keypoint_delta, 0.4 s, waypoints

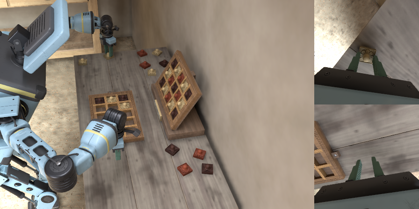R -136 1157 998, 0 100 -1, 22 -1 -98, 30. L -266 1207 1862, 0 100 0, 65 0 -76, 36. Base. Camera 1238, 2 66 75, 100 -3 0

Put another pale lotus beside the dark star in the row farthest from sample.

R500500500 L500499500477501528524501474
